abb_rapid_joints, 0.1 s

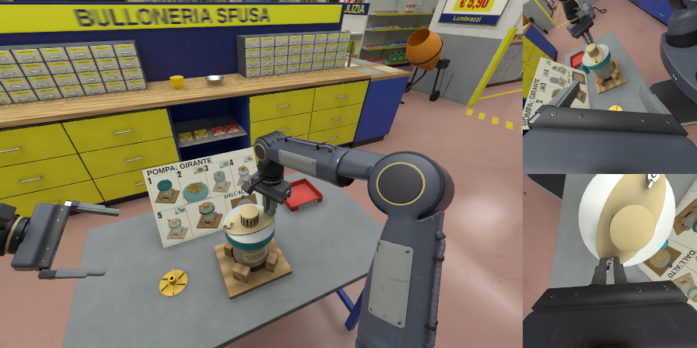R joints 1 34 20 78 -31 77 77, 531 -173 230, 0 0 -100, 79 61 0, 12. L joints 23 10 4 94 38 86 42, 424 210 349, 8 -86 -51, -90 15 -40, 110. Torso joints 460. Camera 58 -22 739, 78 -21 -60, -26 -97 0
T_ROB_R: MoveAbsJ [1.2,34.4,19.6,77.6,-31.1,77.2,77.3], vmax, fine, tool0;
T_ROB_R: g_MoveTo 12.0;
T_ROB_L: MoveAbsJ [22.8,10.1,4.4,93.7,38.0,86.1,42.3], vmax, fine, tool0;
T_ROB_L: g_MoveTo 110.0;
Set_torso [460.3];

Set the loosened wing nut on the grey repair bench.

T_ROB_R: MoveAbsJ [5.3,35.2,26.2,77.7,-34.6,78.7,52.0], vmax, fine, tool0;
T_ROB_R: g_MoveTo 0.0;
T_ROB_L: MoveAbsJ [22.8,10.1,4.4,93.6,38.0,86.1,42.3], vmax, fine, tool0;
